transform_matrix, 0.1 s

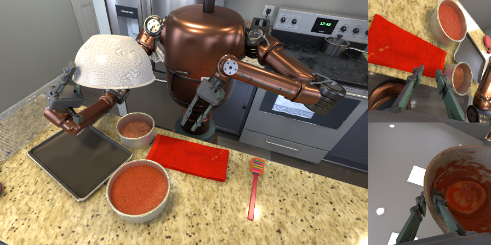R 615 -251 409, -2 59 81, -79 48 -37, 18. L 447 54 136, 43 -36 -83, 2 -91 41, 37. Camera 1029 175 712, -70 -18 -70, -28 96 4
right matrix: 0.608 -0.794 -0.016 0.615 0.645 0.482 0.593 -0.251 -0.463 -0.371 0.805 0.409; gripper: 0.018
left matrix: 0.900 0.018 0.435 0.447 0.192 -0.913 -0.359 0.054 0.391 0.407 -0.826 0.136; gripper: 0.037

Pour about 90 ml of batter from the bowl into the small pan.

right matrix: 0.631 -0.776 -0.004 0.613 0.641 0.518 0.567 -0.255 -0.438 -0.360 0.824 0.413; gripper: 0.000
left matrix: 0.900 0.018 0.435 0.447 0.192 -0.913 -0.360 0.054 0.391 0.407 -0.825 0.136
